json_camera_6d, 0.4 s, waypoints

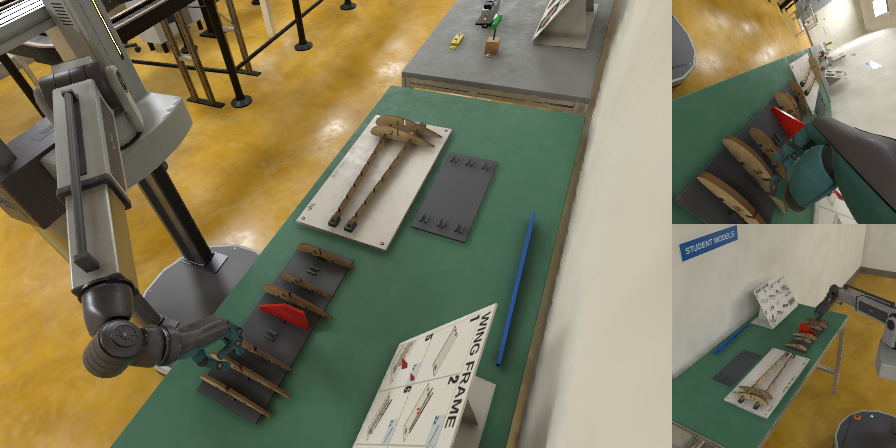R -205 257 801, 46 72 52, 47 -69 55, 18, tips 15 31 122, 24 64 123, 6 64 123, -9 31 78, -19 32 71. Base. Camera 794, -12 -67 -74
{"arm": {"position": [-0.205, 0.257, 0.801], "rotation": [-0.758, 0.009, 0.652, 0.467, -0.691, 0.552], "gripper": 0.018, "thumb": [0.015, 0.031, 0.122], "index": [0.024, 0.064, 0.123], "middle": [0.006, 0.064, 0.123], "ring": [-0.009, 0.031, 0.078], "little": [-0.019, 0.032, 0.071]}, "base": [0.000, 0.000, 0.000]}

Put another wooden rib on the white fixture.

{"arm": {"position": [-0.202, 0.278, 0.824], "rotation": [-0.758, 0.010, 0.652, 0.466, -0.691, 0.553], "gripper": 0.018, "thumb": [0.015, 0.031, 0.122], "index": [0.024, 0.063, 0.123], "middle": [0.006, 0.064, 0.123], "ring": [-0.009, 0.031, 0.078], "little": [-0.018, 0.033, 0.070]}, "base": [0.000, 0.000, 0.000]}
